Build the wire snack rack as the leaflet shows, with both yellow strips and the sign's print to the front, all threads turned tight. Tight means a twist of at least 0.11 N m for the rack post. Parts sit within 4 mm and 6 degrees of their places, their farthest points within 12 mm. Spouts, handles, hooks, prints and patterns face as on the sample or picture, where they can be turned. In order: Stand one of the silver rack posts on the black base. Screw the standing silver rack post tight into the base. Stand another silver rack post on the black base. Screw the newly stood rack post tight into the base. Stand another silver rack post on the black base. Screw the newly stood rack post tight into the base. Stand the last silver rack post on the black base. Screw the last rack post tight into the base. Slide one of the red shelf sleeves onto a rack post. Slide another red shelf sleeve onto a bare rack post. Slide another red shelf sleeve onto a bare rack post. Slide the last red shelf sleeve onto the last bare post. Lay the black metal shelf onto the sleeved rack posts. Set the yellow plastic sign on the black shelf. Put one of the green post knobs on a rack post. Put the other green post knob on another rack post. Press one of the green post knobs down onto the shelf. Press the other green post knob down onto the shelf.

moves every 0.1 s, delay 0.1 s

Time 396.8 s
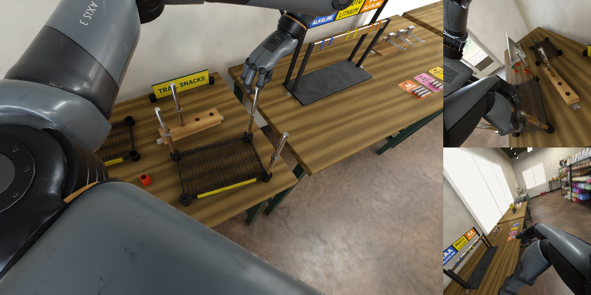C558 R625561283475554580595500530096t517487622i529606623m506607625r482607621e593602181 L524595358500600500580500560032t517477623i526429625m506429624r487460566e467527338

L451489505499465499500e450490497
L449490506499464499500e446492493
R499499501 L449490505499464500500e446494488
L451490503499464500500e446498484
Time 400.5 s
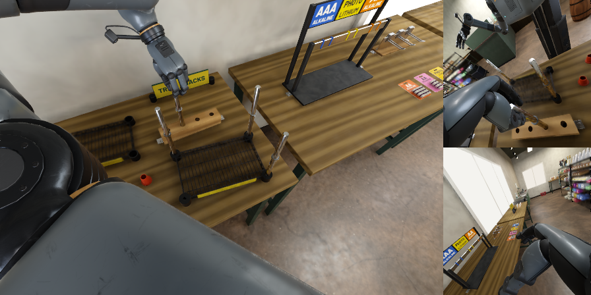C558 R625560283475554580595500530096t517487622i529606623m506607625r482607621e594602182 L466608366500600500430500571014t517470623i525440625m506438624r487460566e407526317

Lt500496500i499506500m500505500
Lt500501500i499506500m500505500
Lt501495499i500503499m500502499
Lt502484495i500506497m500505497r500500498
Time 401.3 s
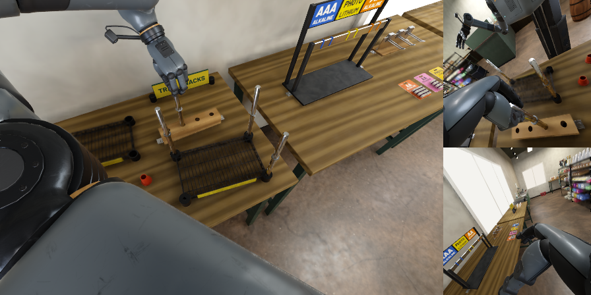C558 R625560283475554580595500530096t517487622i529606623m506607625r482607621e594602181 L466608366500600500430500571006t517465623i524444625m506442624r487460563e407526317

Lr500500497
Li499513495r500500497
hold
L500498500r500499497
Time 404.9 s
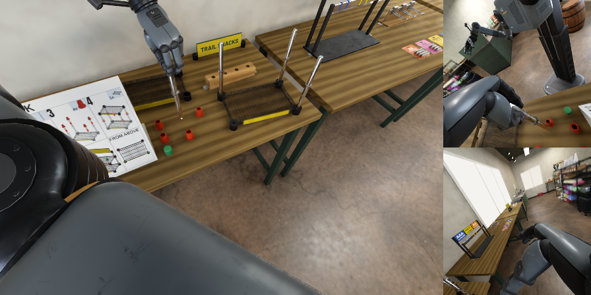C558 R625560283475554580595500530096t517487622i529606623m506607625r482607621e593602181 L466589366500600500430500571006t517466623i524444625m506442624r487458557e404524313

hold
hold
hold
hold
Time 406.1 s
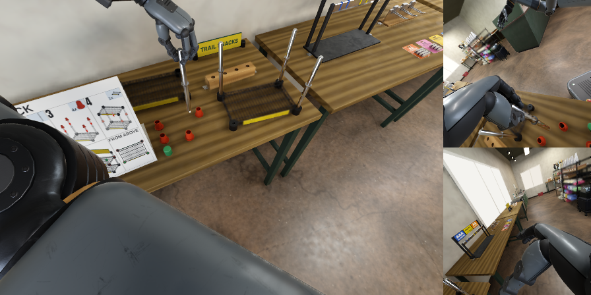C558 R625560283475554580595500530096t517487622i529606623m506607625r482607621e594602181 L476583370499600500403499523006t517466623i524444625m506442624r487458557e401523309

L524484511500461498500
L524484511500461499500
L524484511501461499500
L524486511501461499500
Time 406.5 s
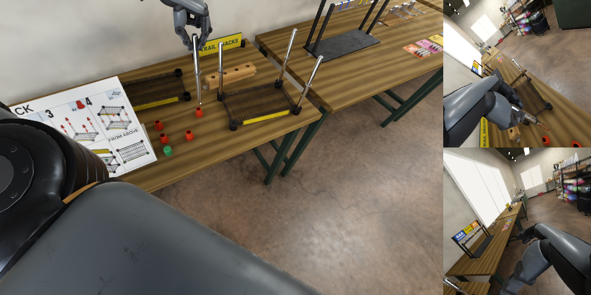C558 R625560283475554580595500530096t517487622i529606623m506607625r482607621e594602182 L486577376499600499406499466006t516465623i524444625m506442624r487458557e399523307

L524488510501462499500
L523493508500461499500
L521499505500460499500e516495518
L519505502501461499500e520494520
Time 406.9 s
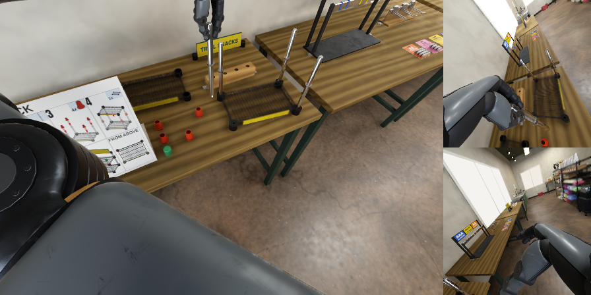C558 R625560283475554580595500530096t517487622i529606623m506607625r482607621e594602181 L497574379500600498446499416006t516465623i524444625m506442624r487458557e404522312

L518510499501461499500e525496524
L517516497500461499500e530497527
L516519496500461499500e535497528
L515520496500461500500e540498528
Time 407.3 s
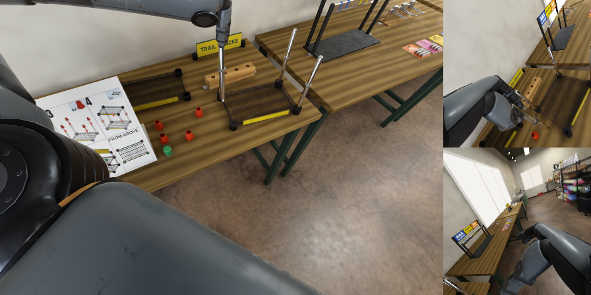C558 R625560283475554580595500530096t517487622i529606623m506607625r482607621e594602182 L503579378501600499494499400006t516465623i524444625m506442624r487458557e412521320

L515520496500461500500e544499527
L515520495500461499500e548502525
L515520495500461499500e547503521
L513519495500463499500e546506517
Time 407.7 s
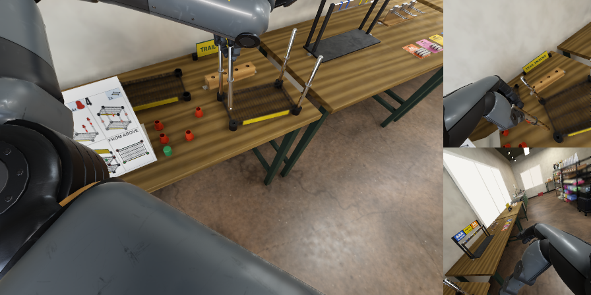C558 R625561283475554580595500530096t517487622i529606623m506607625r482607621e593602181 L510589376500600500557500418006t516465623i524444625m506442624r487458557e436521334

L512516496500468500500e538507512
L509512497500477500500e527506507
L505507498500486499500
L501503498500493500500
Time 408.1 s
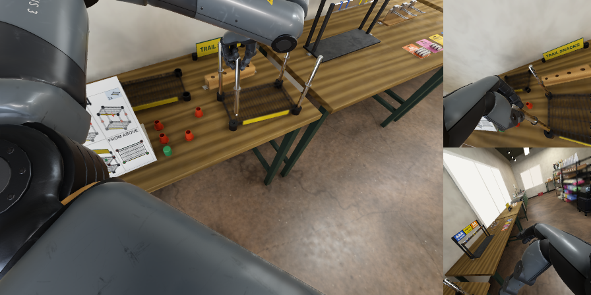C558 R625560283475554580595500530096t517487622i529606623m506607625r482607621e593602181 L514594375500600501582500443006t516465623i524444625m506442624r487458557e448524337

L500500499
hold
hold
L500500500
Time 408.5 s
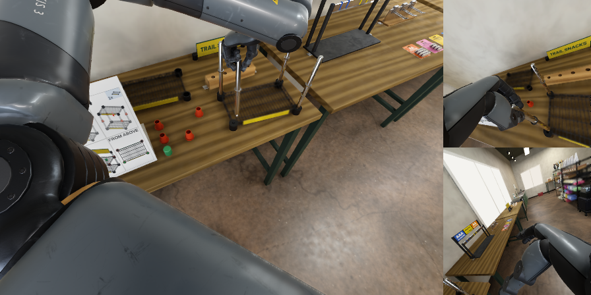C558 R625560283475554580595500530096t517487622i529606623m506607625r482607621e594602182 L514594374500600500583501445006t516465623i524444625m506442624r487458557e449524337

hold
L499501499
L498505497499499500500
L497509495
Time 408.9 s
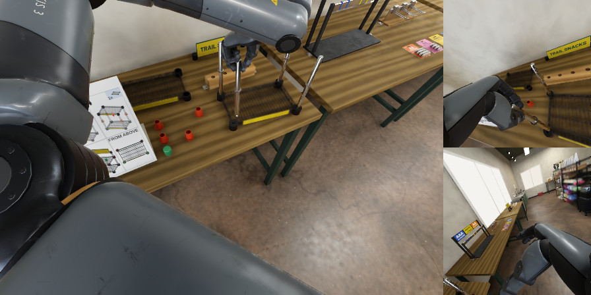C558 R625560283475554580595500530096t517487622i529606623m506607625r482607621e594602182 L514595374500600500584500445006t516465623i524444625m506442624r487458557e449524337

L497511494
L497511496500500501500
L499507498
hold
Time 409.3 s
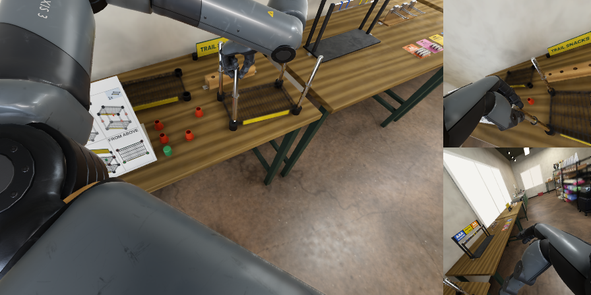C558 R625560283475554580595500530096t517487622i529606623m506607625r482607621e594602181 L513600372499600500584501445006t516465623i524444625m506442624r487458557e449526338

L500500499
hold
hold
hold
L499502500
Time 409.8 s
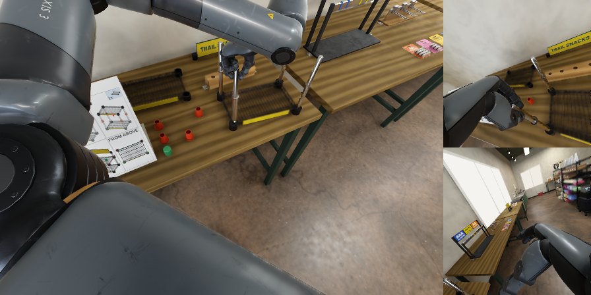C558 R625560283475554580595500530096t517487622i529606623m506607625r482607621e594602182 L513600372499600500584501445006t516465623i524444625m506442624r487458557e449526338

L498505499
L497506499
L497505500
L498504500
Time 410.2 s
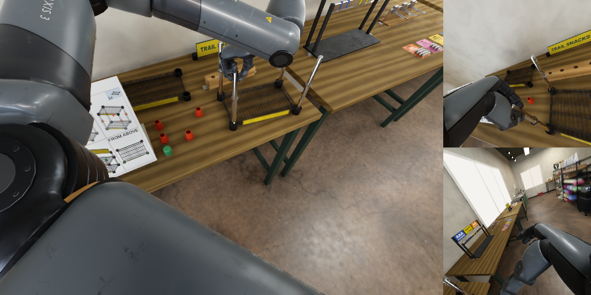C558 R625560283475554580595500530096t517487622i529606623m506607625r482607621e594602182 L512602372499600499584501446006t516465623i524444625m506442624r487458557e448527338

L499504500
L500504500
L500504500
hold
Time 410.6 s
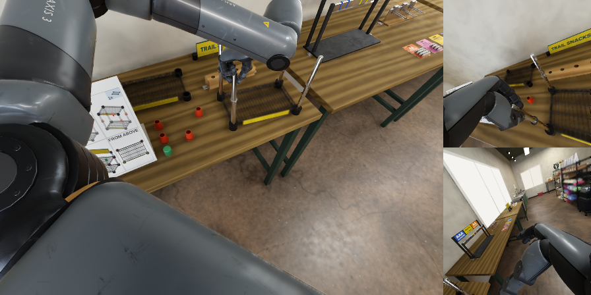C558 R625560283475554580595500530096t517487622i529606623m506607625r482607621e594602182 L511603372499600500584501445006t516465623i524444625m506442624r487458557e448527338

L499501499t502475490i499514494m500509496r500499500
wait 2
L499502499
L499504499
hold
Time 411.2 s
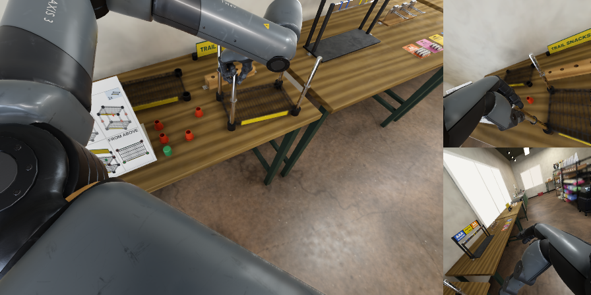C558 R625560283475554580595500530096t517487622i529606623m506607625r482607621e594602182 L511604372499600500584501445006t516466623i524444625m506443624r486457557e448528338

hold
hold
L500504500
L501504500500501499500
L502504500
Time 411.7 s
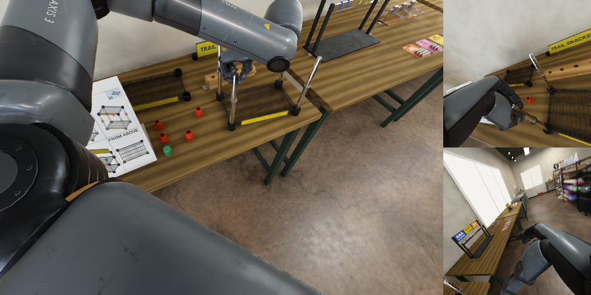C558 R625560284475554580595500530096t517487622i529606623m506607625r482607621e594602182 L512604372499600500584501445006t516466623i524444625m506442624r486457557e448528339

L502504501500504499500
L503504501500522499500e486496497
L503503500500543500500e469494493
L502503500500553501500
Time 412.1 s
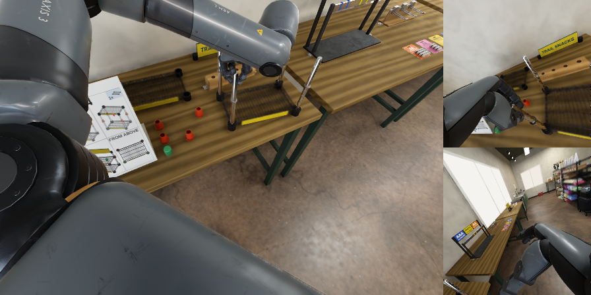C558 R625561284475554580595500530096t517487622i529606623m506607625r482607621e593602182 L512604372500600500562500421006t515465623i524445624m506441624r486457557e442527337

L502503500500555501500
L502503500500555501500e453498481
L501503500500555500500
L501503500500556501500
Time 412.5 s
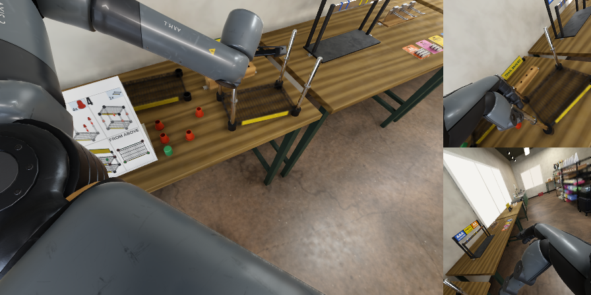C558 R625560284475554580595500530096t517487622i529606623m506607625r482607621e594602182 L513604372500600499486499401006t514466623i524445624m506442624r486457557e423526330

L501504500500554501500
L501504500500548500500t506476490i499512495m500511496e480496485
L501504501500541500500e494491492
L501504501500537500500e500490496
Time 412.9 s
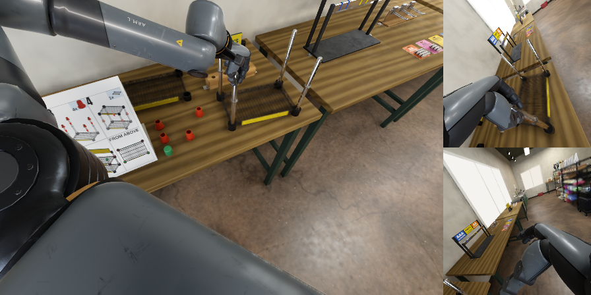C558 R625560284475554580595500530096t517487622i529606623m506607625r482607621e594602182 L513604371499600500430499429006t515466623i524445624m506442624r486457557e415526324

L501504501500534500500
L501504501500531501500
L501504501500530501500
L500504501500532501500e506513510
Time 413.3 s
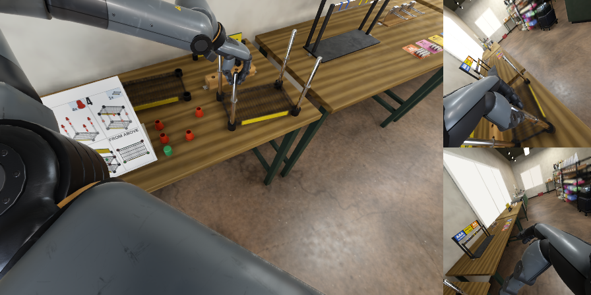C558 R625560284475554580595500530096t517487622i529606623m506607625r482607621e594602182 L512604371499600500405499470006t516466623i524445624m506443624r486457557e416522324

L500504501500537502500e507524514
L500504501499541501500
L499504501499546501500
L500504501499551502500
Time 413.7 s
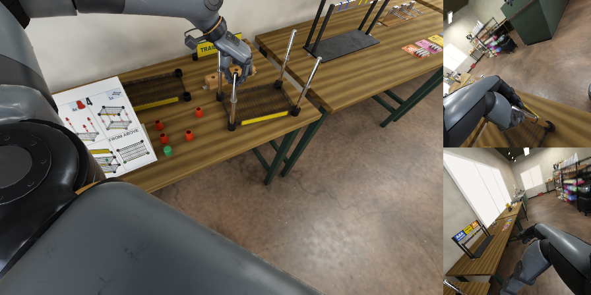C558 R625561284475554580595500530096t517487622i529606623m506607625r482607621e594602182 L512604371500600501406500534006t517466623i524445624m506443624r486457557e422531331

L500505501499554502500
L500505501499555501500e545515519
L500504501500556502500e550511517
L500504501500555502500e549507512
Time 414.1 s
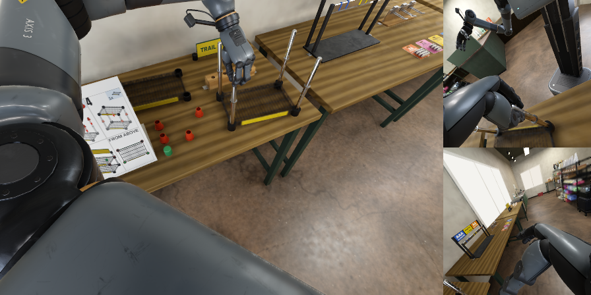C558 R625560284475554580595500530096t517487622i529606623m506607625r482607621e594602182 L512604371501600500460500592006t517466623i524445624m506443624r486457557e440537339

L501504501500555502500e546505508
L501504501501555502500t503477492i499511496m500508497e540503505
L501504501501555502500t501489497i500505498m500504499e531503502
L502504501501554502500t499500500i500501500m500501500e523499500
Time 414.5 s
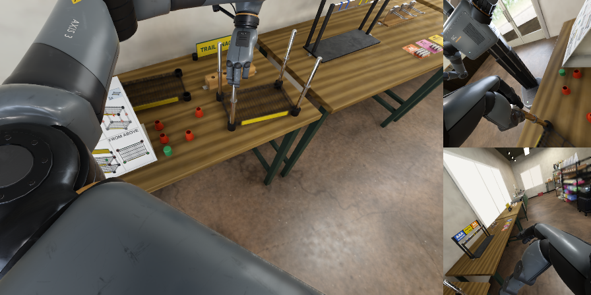C558 R625560284475554580595500530096t517487622i529606623m506607625r482607621e594602182 L511604372501600500539499592007t517467623i524445625m506443624r486457557e456538341

L502504501500540502500t500501500i500499500m500499500e514498499
L501504501500519501500t500501500i500499500m500498500e507498500
L501503500500506501500t500501500i500498500m500497500
Lt500503499i500497499m500496500
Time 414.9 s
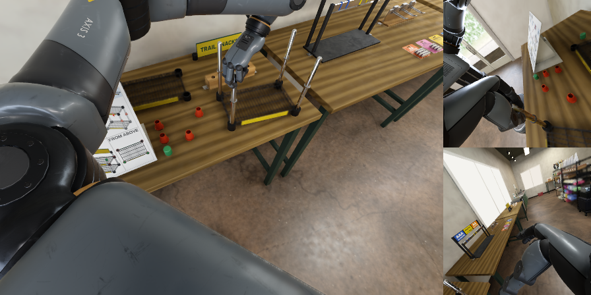C558 R625560283475554580595500530096t517487622i529606623m506607625r482607621e594602182 L511605372500600500569500572011t517469624i524442625m506442624r486457557e459537341

Lt500504499i501493499m500494500r500502504
Lt500503500i501492499r500501505
Lt500500501i500495501r500501505
Li500499501r500501505
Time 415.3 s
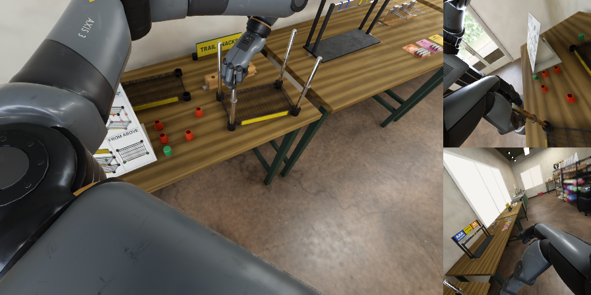C558 R625560283475554580595500530096t517487622i529606623m506607625r482607621e594602182 L512605372500600500570500572021t517472623i525435624m506436624r487458561e460537341

L500500501500493499500r500501505
L500500501500473499500
L500501500500455499500i500501500e488500500
L499501500500447499500
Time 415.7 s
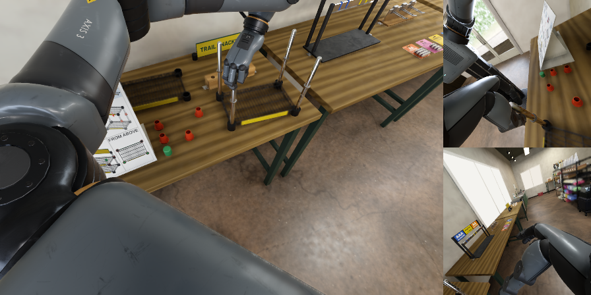C558 R625561283475554580595500530096t517487622i529606623m506607625r482607621e593602182 L512605372500600500540500592020t517471624i525435625m506435624r487459566e457537341

L499500500500445499500m500500501
L498500499499445498500e461493495
L499499499499445498500
L500499499500445498500
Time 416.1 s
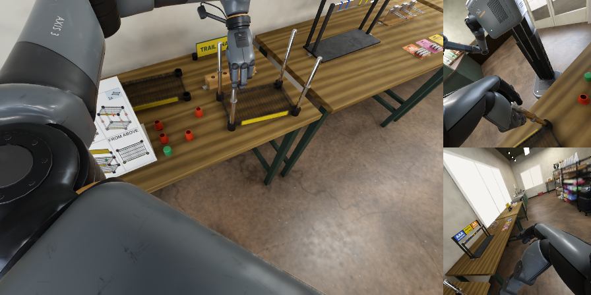C558 R625560283475554580595500530096t517487622i529606623m506607625r482607621e594602181 L512605372499600500460499592019t517471624i525436625m506435625r487459566e442535339

L500500499500445498500e452485482
L499499499500445498500
L500499499500447498500
L500500499500453498500
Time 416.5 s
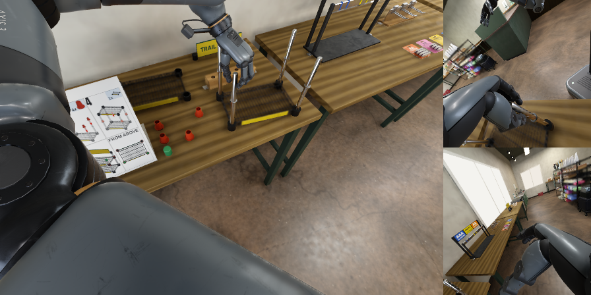C558 R625560283475554580595500530096t517487622i529606623m506607625r482607621e594602182 L512605372498600500406499534019t517471624i525436625m506435625r487459566e424529331

L501500499501458498500e478482481
L502499499501463498500
L502499498500467498500e491485488
L502500498500470498500
